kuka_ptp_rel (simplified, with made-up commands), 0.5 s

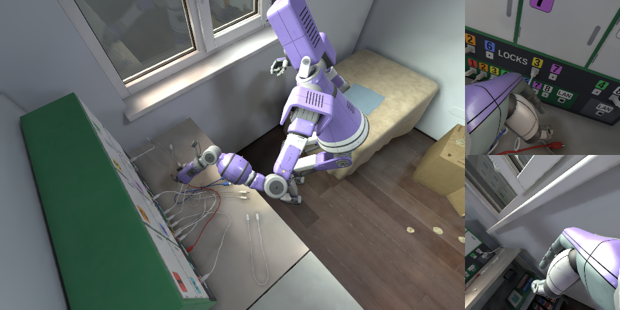R joints -9 16 62 136 111 -74 21, 277 -282 127, 22 91 -36, 97 -24 0, 13, tips 15 27 124, 15 66 125, 6 44 74, -10 41 66. L joints 43 58 1 104 22 -67 111, 590 493 114, 74 -17 -65, -19 -98 4, 12, tips 15 -27 124, 15 -66 126, 7 -43 74, -10 -40 66. Torso joints 343. Base. Camera 135 865 1006, 22 -50 -84, -95 -29 -7

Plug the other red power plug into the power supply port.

R: GRIP(12.1)
L: PTP_REL {A1 0.12, A2 -1.77, A3 -3.39, A4 -6.46, A5 1.76, A6 12.16, A7 -7.51}
L: GRIP(12.4)
